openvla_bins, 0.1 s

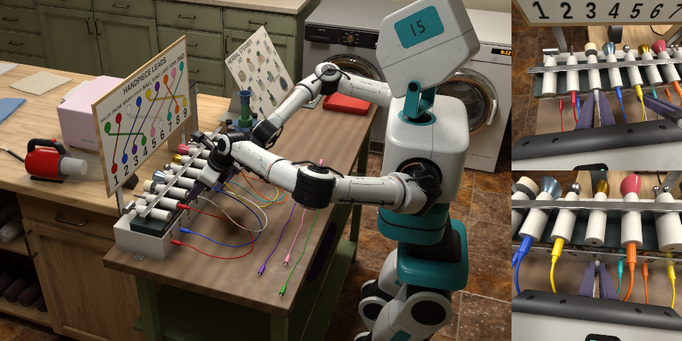R -118 52 1866, -56 65 52, 35 -38 86, 11. L -180 66 1684, -46 52 72, 35 -64 69, 11. Base. Camera 1119, 0 -84 -55

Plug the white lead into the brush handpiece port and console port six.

127 128 128 128 128 128 0 127 127 128 128 128 128 0 128 128 128
